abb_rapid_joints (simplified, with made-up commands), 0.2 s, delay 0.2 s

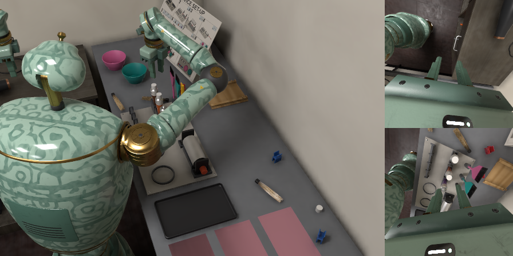R joints 113 37 -77 97 -131 140 126, 487 -177 252, 0 -1 -100, 90 -43 0, 34. L joints 140 70 -101 118 -117 136 118, 382 333 263, 0 0 -100, 87 48 0, 36. Torso joints 273. Base. Camera -681 -527 1160, 70 13 -70, 19 -98 0
T_ROB_R: MoveAbsJ [113.1,36.9,-77.3,97.4,-130.7,140.0,125.5], v10, fine, tool0;
T_ROB_R: g_MoveTo 33.9;
T_ROB_L: MoveAbsJ [139.8,70.4,-100.6,118.5,-116.6,136.3,118.3], v10, fine, tool0;
T_ROB_L: g_MoveTo 35.6;
Set_torso [272.5];
Set_base [0.0,0.0,0.0];

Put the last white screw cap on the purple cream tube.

T_ROB_L: MoveAbsJ [139.8,70.3,-100.6,118.4,-116.6,136.3,118.3], v150, fine, tool0;
Set_base [2.2,2.0,-3.7];
